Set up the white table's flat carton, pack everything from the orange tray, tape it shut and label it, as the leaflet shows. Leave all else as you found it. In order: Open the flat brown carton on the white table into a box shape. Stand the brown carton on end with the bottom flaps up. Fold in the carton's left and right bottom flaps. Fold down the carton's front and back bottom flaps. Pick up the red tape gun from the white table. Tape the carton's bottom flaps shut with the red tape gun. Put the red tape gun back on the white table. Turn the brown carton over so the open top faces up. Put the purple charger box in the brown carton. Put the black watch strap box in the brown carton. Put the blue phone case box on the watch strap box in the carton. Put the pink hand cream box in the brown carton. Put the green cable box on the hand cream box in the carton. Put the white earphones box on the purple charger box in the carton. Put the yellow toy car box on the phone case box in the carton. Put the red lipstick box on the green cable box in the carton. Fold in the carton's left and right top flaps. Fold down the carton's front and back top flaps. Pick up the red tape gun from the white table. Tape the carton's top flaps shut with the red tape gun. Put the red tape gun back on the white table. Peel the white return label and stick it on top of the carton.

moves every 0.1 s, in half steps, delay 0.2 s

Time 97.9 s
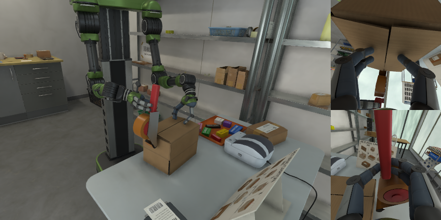C522 R485573449574510434438476426015t500483646i512516646m488515645e388579546 L521607490460584464576509436052t500535645i512466646m488466647e487574594

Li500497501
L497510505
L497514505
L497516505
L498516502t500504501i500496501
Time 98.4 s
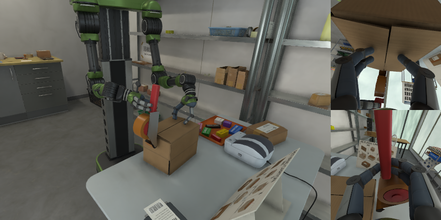C522 R485573449574510434438476426015t500483646i512516646m488515645e388579546 L521607490460584464576509436052t500536646i512466646m488466647e487574594

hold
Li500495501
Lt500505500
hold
